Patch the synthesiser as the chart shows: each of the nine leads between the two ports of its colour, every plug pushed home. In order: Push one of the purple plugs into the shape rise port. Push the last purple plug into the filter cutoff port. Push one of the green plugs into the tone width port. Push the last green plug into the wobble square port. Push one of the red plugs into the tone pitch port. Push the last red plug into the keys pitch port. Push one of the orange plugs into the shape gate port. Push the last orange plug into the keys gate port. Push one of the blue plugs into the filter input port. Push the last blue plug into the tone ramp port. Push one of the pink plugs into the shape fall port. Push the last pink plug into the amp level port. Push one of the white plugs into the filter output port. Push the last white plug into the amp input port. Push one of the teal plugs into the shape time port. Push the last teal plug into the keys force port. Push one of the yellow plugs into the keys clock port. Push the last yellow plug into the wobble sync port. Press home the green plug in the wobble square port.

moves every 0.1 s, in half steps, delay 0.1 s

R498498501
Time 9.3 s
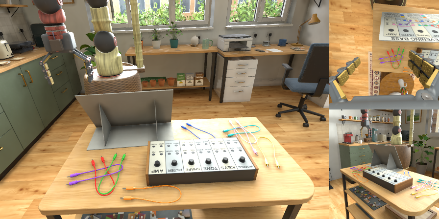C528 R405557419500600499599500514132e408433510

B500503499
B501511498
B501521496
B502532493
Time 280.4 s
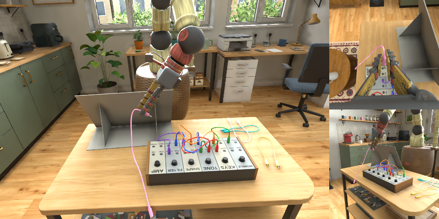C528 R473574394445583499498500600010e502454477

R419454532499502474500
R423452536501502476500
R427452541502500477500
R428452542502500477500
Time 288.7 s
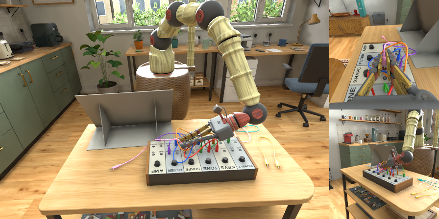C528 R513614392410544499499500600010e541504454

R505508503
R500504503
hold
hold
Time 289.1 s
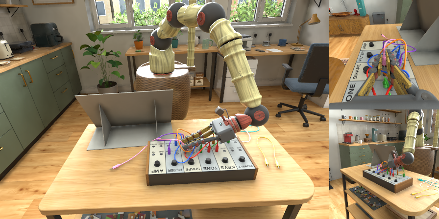C528 R515616392410544499499500600010e542506454

hold
hold
R501496502
hold
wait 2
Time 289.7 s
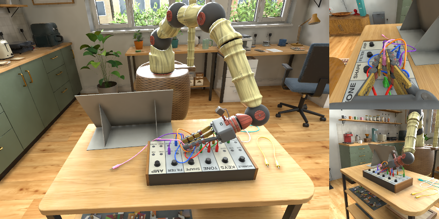C528 R515615392410544499499500600010e542506454

R491498502
R484498503
R479498502
R479498502
R480496501
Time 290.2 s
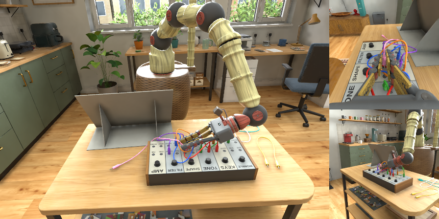C528 R513616392410544499499500600010e541506454

R483496501
R494500502
R503502503
hold
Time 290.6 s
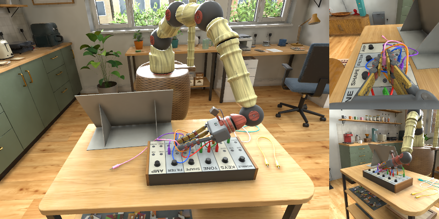C528 R510616392410544499499500600010e540505454

hold
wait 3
R498502501
R500504503
R501508502
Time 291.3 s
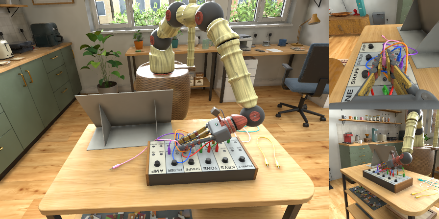C528 R511616392410544499499500600010e540506454

hold
R504508502500500494500
R507508502499500490500
R507508502499500480500
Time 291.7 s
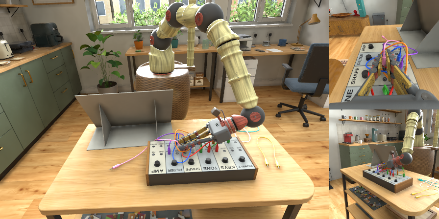C528 R511616392410544499499500600010e540507453

R504506502500500472500
R504504502500500466500
R504498502500500466500
R507498502500500466500
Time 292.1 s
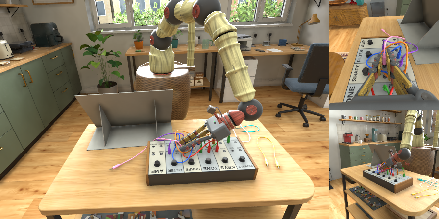C528 R512617392418557499499500600011e537498455

R507498502500500469500
R507498502500500469500
R505496503500500469500
R503496503501500467500
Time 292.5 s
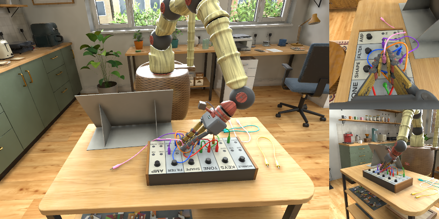C528 R513617392432574499499500600011e530488458

R500496503500500466500
R498496504500500466500
R500496503501500470500
R501496504502500480500
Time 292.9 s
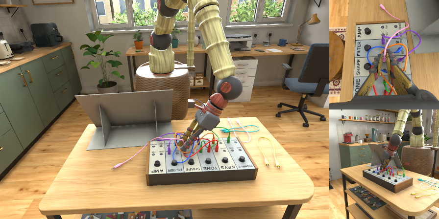C528 R512616392450587499498501600011e522479460

hold
hold
R503498503502500499490
R501502504501500502500
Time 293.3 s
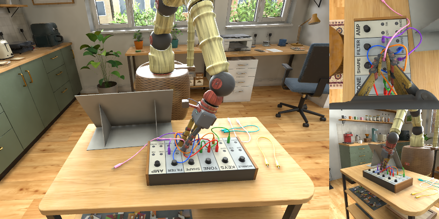C528 R512616392457590499498501600011e519477461

R501508504500500503500
R501512504500500503500
R498512504500500503500
R498510504501500502500
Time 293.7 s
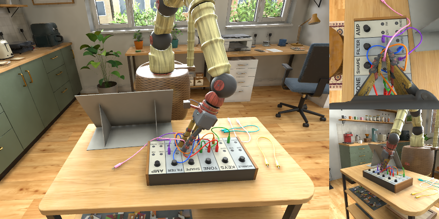C528 R513617392455589499498501600010e521478460

R498512504501500502500
R498514504501500502500
R498514504500500503500
R498516504500500503500
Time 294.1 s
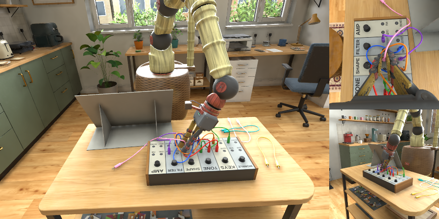C528 R513618391453588499498500600010e522480459

R498514504501500502500
R498514504
R498514504500500500500
hold
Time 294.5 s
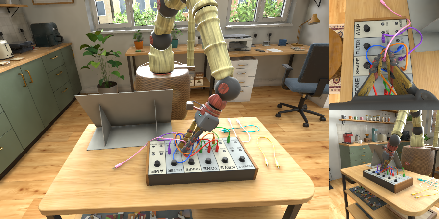C528 R513618391451587499499500600010e522481459

hold
hold
hold
hold
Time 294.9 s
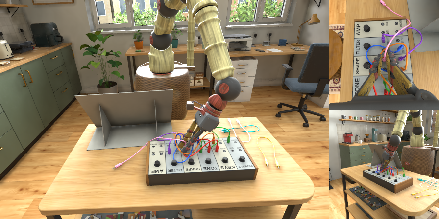C528 R513618391451587499499500600010e523481459

R497516505500500497500
R494518505499500493500
R494518505501500492500
R494518505500500494500
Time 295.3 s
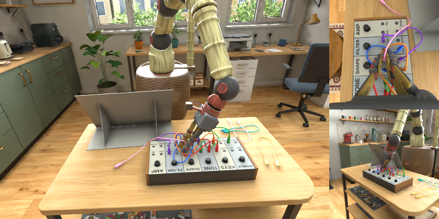C528 R513618391452588499499500600010e522481459

R495514507500500494500
R495516507
R495518507499500493500
R492520506501500492500
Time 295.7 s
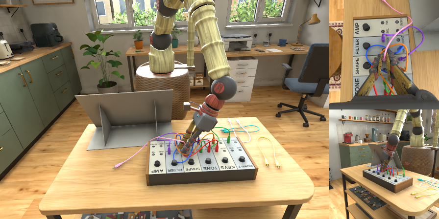C528 R513619391455589499499500600010e521480459

R492520506501500492500
R492522506500500494500
R492522506500500494500
hold
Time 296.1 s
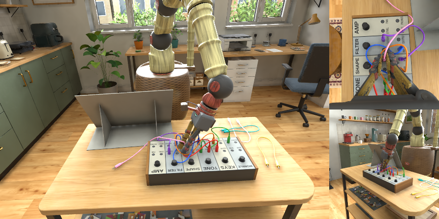C528 R512619391459591499498501600010e519479459

hold
R494508508500500500516
R495498510
R495496510
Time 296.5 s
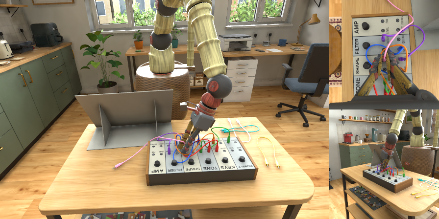C528 R512619391460592499498500600010e518478460

hold
hold
R495494507
R498486504
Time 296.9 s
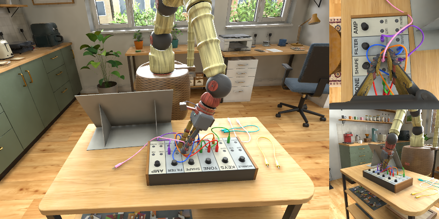C528 R512619392460592499498500600021e518477461

R501476502
R506462500
R507454502
R504466502
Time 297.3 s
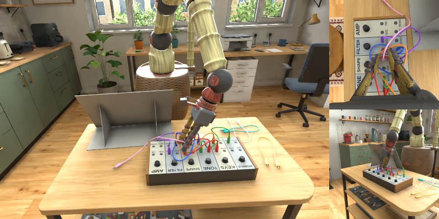C528 R513613392460592499498501600026e518474462

hold
hold
hold
hold
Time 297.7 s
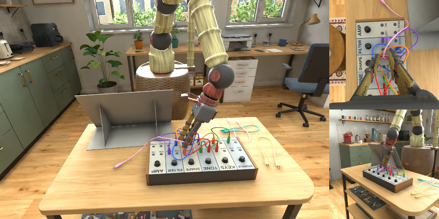C528 R513611392460592499498500600026e518472463

hold
R504480505
R510458502500502500500
R517428501500504500500
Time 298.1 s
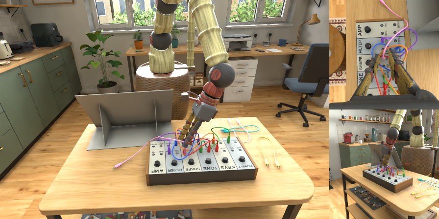C528 R514609392460592499498500600026e518472464

R513408502500512497500
R489396499500530494500
R456398501499548493500
R433402499499562490500
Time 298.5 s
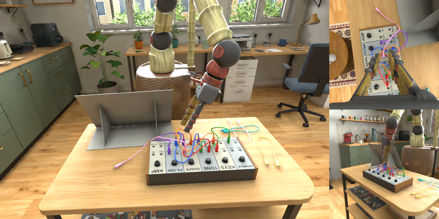C528 R514590392463593504513501599027e516463469

R422410501498570488500
R413424500495578488500
R406442501494586490500
R402460502491590492500
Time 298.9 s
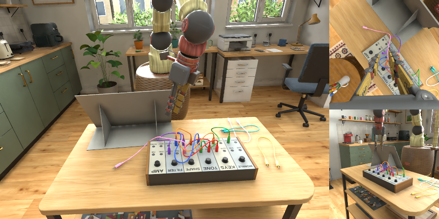C528 R498573392477596517561500579027e503457472

R402474502489590493500
R405486502488588495500
R408498502486588496500
R408518502486588499500
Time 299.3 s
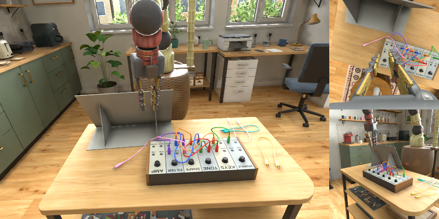C528 R478569392495598519597500525027e489454473

R408534502487586500500
R415556501487582503500
R422574501488576505500
R433590501490566506500
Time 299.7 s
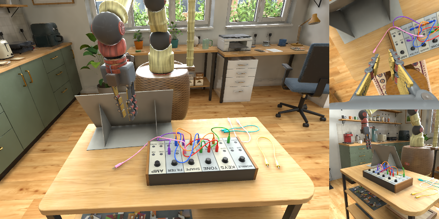C528 R459578391504599510593500464027e477456474

R444600502492554506500
R453604500494548508500
R459604501494544508500
R463602500494538508500
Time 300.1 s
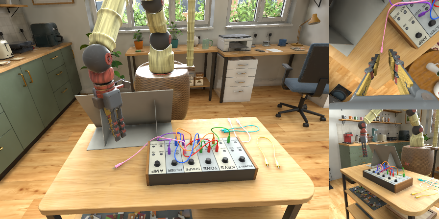C528 R447600391503600504571500430027e469464469

R470596502495530507500
R483574501495518504500
R494550502
R501522502
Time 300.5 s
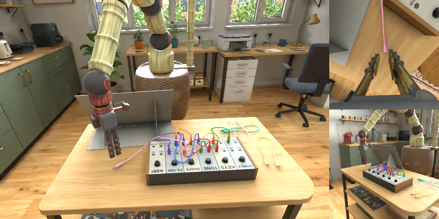C528 R441618390501600501556500417027e465475462

R503506503498500501500
hold
hold
hold
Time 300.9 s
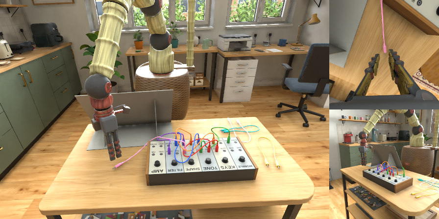C528 R441620391500600500556500417027e464476461

hold
R504498502
R506498500
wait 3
R505506506500498500500
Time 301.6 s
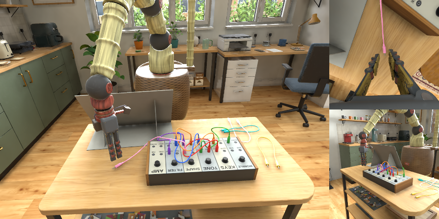C528 R441620390500600500556500417027e464476461

R511518509500496500500
R517534511500492500500
R519544513500492500500
R516548513500494500500
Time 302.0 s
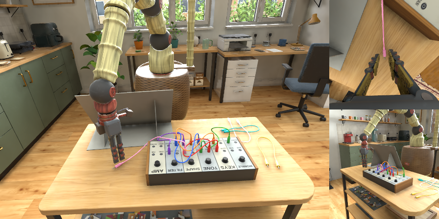C528 R443625391500600500559500419027e465478460

R511544507498496501500
R505534503
R503526503
R501512504500500500500
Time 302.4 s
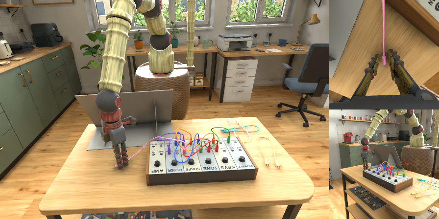C528 R445635393500600500562500421027e465484457

hold
hold
R501502502500500500480
hold
hold
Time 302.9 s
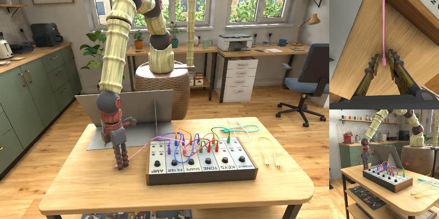C528 R445636393500600499562500421026e465485457

hold
hold
hold
hold
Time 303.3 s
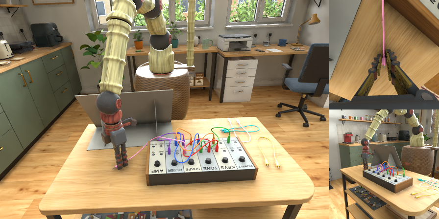C528 R446636392500600499562500421011e465485456

hold
hold
hold
R501500504503500500504
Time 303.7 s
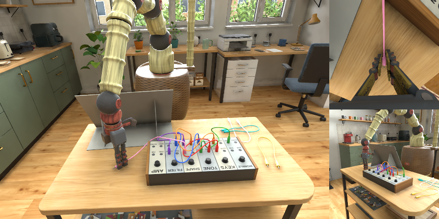C528 R445636393500600499562499421010e465485456

hold
hold
hold
hold
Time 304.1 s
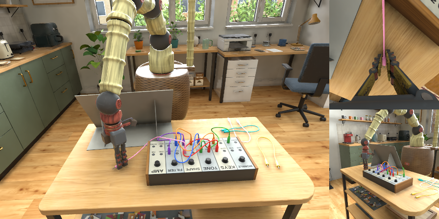C528 R445636393500600500562500421010e465485456

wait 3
R501484504
R501464504
R503436500500502497500
R507416502502504496500
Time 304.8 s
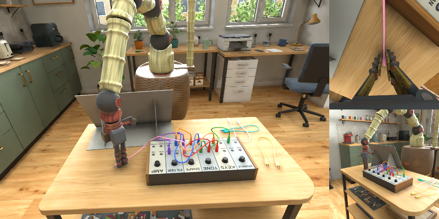C528 R445633393500600500562500421010e465483457

R516402500506506492500
R526398499511510485500
R536396496514516480500
R543398495518520475500
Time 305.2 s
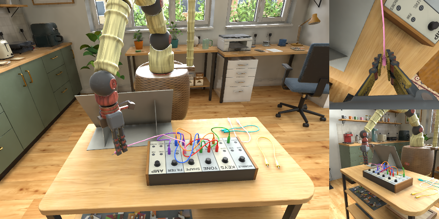C528 R448615393506600504558500418010e467473463

R555402493522526463500
R566410491524534451500
R576430491523540441500
R580454493523544434500
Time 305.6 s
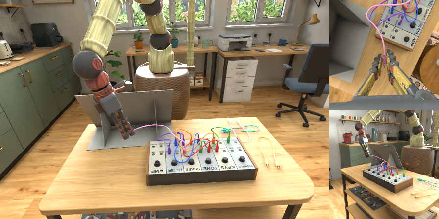C528 R459595391531594514542500409010e465470464

R581478497519546429500
R577494498512546427500
R572516502504544431500
R565536505501540439500
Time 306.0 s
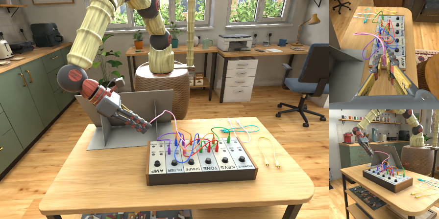C528 R476590390574567509512500401010e457478460

R549552506499530456500
R535562502499518474500
R524564501498508488500
R518558503499504496500
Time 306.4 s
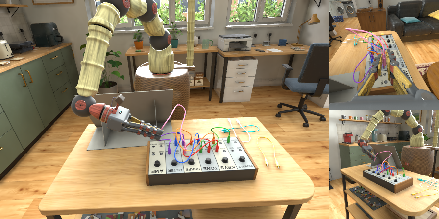C528 R486600390591540492491501400010e451491456

R513548502
R511536504
R507520502
hold
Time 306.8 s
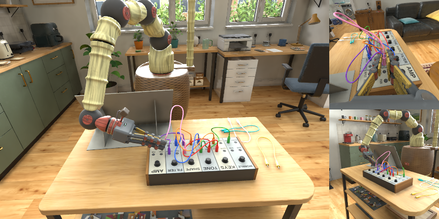C528 R489611390592538490489501401010e450500453

hold
hold
hold
R504504502
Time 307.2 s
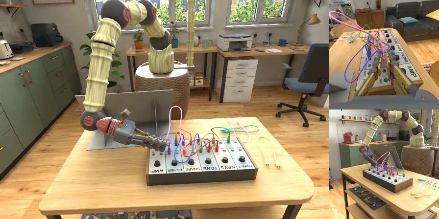C528 R489613390592538490489500401010e451500453

R505512503
R505516503
R503512503
hold
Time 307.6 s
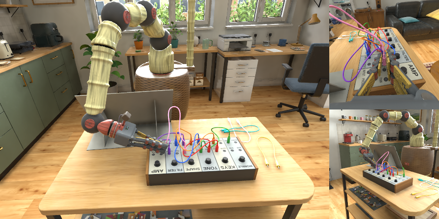C528 R490616390592538490489500401010e450502452

hold
R500498503
R498498504
R498500504
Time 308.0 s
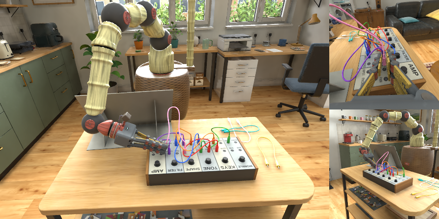C528 R489616390592538490489500401010e450503452

R498502504
R498504504
R498506504
R498506504501500507500
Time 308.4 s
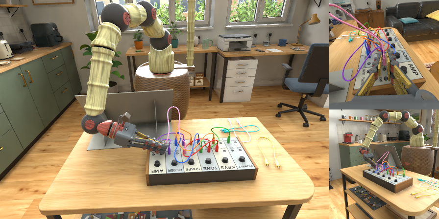C528 R489616391592537490489500401010e450504452

R495506504502500512500
R497506505502500521500
R497506505505500530500
R498506507504500536500
